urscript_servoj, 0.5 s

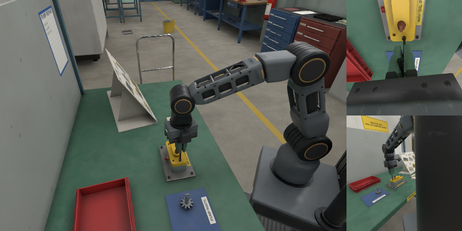R joints -30 17 96 0 67 73, 448 227 129, 1 0 -100, -68 -74 0, 4. Torso joints 381. Base. Camera 241 696 633, 36 -72 -59, -90 -44 -1
servoj([-0.5315, 0.2902, 1.6796, -0.0038, 1.1669, 1.2753])
rq_move(243)
set_torso([0.381])
set_base([0.000, 0.000, 0.0000])

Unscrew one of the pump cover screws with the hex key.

servoj([-0.5325, 0.2870, 1.6897, -0.0035, 1.1594, 2.3372])
rq_move(255)
set_base([0.000, 0.000, -0.0002])
